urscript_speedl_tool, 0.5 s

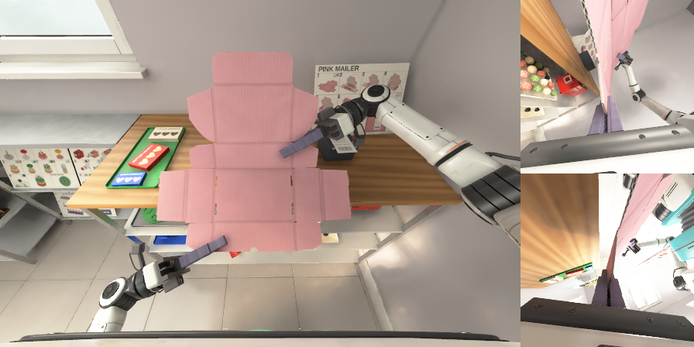R 69 322 369, -86 45 -26, 1 -48 -88, 3. L -101 462 172, 89 -15 43, 0 -95 -32, 3. Base. Head 0 48. Camera 1357, 0 74 67, 100 0 0

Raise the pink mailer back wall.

speedl(in_tool([0.052, -0.093, 0.030, 0.16, -0.01, -0.25]), a=5) # right
rq_move(254) # right
speedl(in_tool([0.037, -0.003, 0.019, 0.50, -0.01, -0.99]), a=5) # left
rq_move(255) # left
set_base([0.000, 0.000, 0.000])
set_head([0.00, 0.00])
